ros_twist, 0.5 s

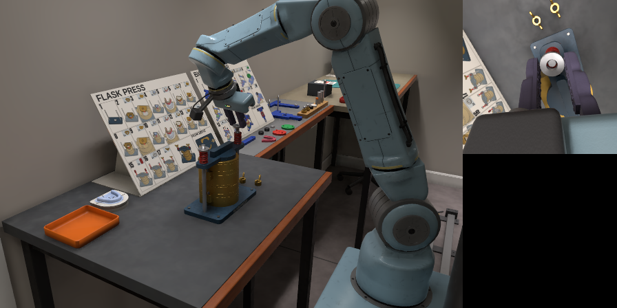R 503 -76 202, -8 -43 -90, -98 18 0, 24. Camera 4 786 483, 47 -81 -35, -86 -51 0

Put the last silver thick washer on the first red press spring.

twist: {linear: {x: 0.000, y: 0.000, z: -0.024}, angular: {x: 0.00, y: 0.00, z: 0.00}}
gripper: {position: 0.000}
